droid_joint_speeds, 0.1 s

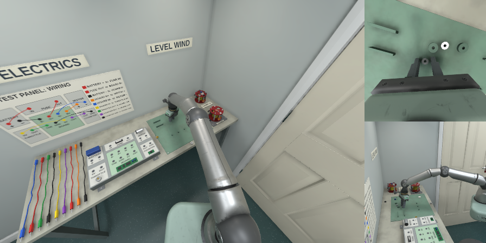R joints -15 71 14 44 -9 59 -34, 732 269 15, 9 13 -99, 84 -55 0, 30. Torso joints 530. Head 2 45. Camera 13 153 719, 70 3 -71, 4 -100 0

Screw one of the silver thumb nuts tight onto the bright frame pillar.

[0.00, 0.00, 0.00, 0.00, 0.00, 0.00, 0.00, 1.00, 0.000, 0.00, 0.00]
